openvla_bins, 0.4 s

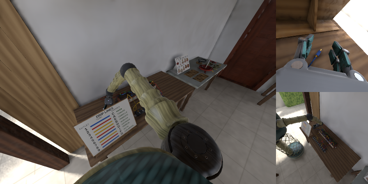R -304 210 942, 4 94 -35, -100 3 -4, 60. Base. Head -45 42. Camera 858, 0 -75 -67

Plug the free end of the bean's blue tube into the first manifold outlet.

129 145 138 105 120 119 87 128 128 128 128 128
